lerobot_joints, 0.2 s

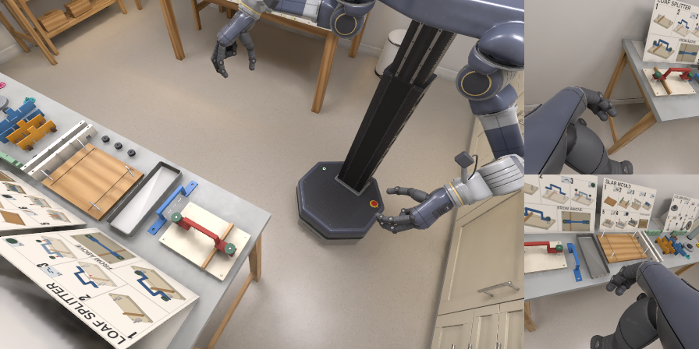R joints 67 93 -54 104 75 -98 65, 480 -304 370, 8 22 -97, 88 -47 -3, 65, tips 15 6 124, 24 84 125, 6 87 125, -10 40 66, -22 39 60. L joints 83 49 -70 114 73 -73 52, 460 221 217, 7 -76 -64, -95 -25 20, 65, tips 15 -6 124, 24 -84 125, 6 -87 125, -10 -40 66, -21 -39 60. Torso joints 624. Base. Camera 914 207 847, -40 -38 -84, -69 72 1
{"right_j1.pos": 67.0, "right_j2.pos": 93.2, "right_j3.pos": -53.9, "right_j4.pos": 104.3, "right_j5.pos": 74.6, "right_j6.pos": -98.2, "right_j7.pos": 64.5, "right_grip.pos": 67, "right_thumb_x.pos": 15.1, "right_thumb_y.pos": 6.1, "right_thumb_z.pos": 124.4, "right_index_x.pos": 23.9, "right_index_y.pos": 84.0, "right_index_z.pos": 125.5, "right_middle_x.pos": 5.8, "right_middle_y.pos": 87.5, "right_middle_z.pos": 125.4, "right_ring_x.pos": -9.8, "right_ring_y.pos": 40.0, "right_ring_z.pos": 66.0, "right_little_x.pos": -21.5, "right_little_y.pos": 39.3, "right_little_z.pos": 59.6, "left_j1.pos": 83.1, "left_j2.pos": 48.6, "left_j3.pos": -69.6, "left_j4.pos": 113.5, "left_j5.pos": 73.4, "left_j6.pos": -72.6, "left_j7.pos": 51.7, "left_grip.pos": 67, "left_thumb_x.pos": 15.2, "left_thumb_y.pos": -6.2, "left_thumb_z.pos": 124.4, "left_index_x.pos": 23.9, "left_index_y.pos": -84.0, "left_index_z.pos": 125.5, "left_middle_x.pos": 5.9, "left_middle_y.pos": -87.4, "left_middle_z.pos": 125.3, "left_ring_x.pos": -10.0, "left_ring_y.pos": -40.5, "left_ring_z.pos": 65.9, "left_little_x.pos": -21.2, "left_little_y.pos": -38.7, "left_little_z.pos": 59.9, "t1.pos": 623.8, "forward.pos": 0.0, "left.pos": 0.0, "turn_left.pos": 0.0}

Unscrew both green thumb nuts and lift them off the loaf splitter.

{"right_j1.pos": 69.6, "right_j2.pos": 83.5, "right_j3.pos": -54.6, "right_j4.pos": 108.8, "right_j5.pos": 74.3, "right_j6.pos": -93.2, "right_j7.pos": 65.3, "right_grip.pos": 47, "right_thumb_x.pos": 15.1, "right_thumb_y.pos": 18.1, "right_thumb_z.pos": 124.4, "right_index_x.pos": 23.9, "right_index_y.pos": 78.0, "right_index_z.pos": 125.5, "right_middle_x.pos": 5.8, "right_middle_y.pos": 75.5, "right_middle_z.pos": 125.4, "right_ring_x.pos": -9.8, "right_ring_y.pos": 39.9, "right_ring_z.pos": 65.9, "right_little_x.pos": -21.2, "right_little_y.pos": 39.5, "right_little_z.pos": 59.6, "left_j1.pos": 83.2, "left_j2.pos": 48.4, "left_j3.pos": -69.8, "left_j4.pos": 113.5, "left_j5.pos": 73.2, "left_j6.pos": -72.5, "left_j7.pos": 51.6, "left_grip.pos": 47, "left_thumb_x.pos": 15.2, "left_thumb_y.pos": -18.2, "left_thumb_z.pos": 124.4, "left_index_x.pos": 23.9, "left_index_y.pos": -78.0, "left_index_z.pos": 125.5, "left_middle_x.pos": 5.9, "left_middle_y.pos": -75.4, "left_middle_z.pos": 125.3, "left_ring_x.pos": -10.1, "left_ring_y.pos": -40.6, "left_ring_z.pos": 65.7, "left_little_x.pos": -21.4, "left_little_y.pos": -38.8, "left_little_z.pos": 60.3, "t1.pos": 625.3, "forward.pos": 0.0, "left.pos": 0.0, "turn_left.pos": 0.0}
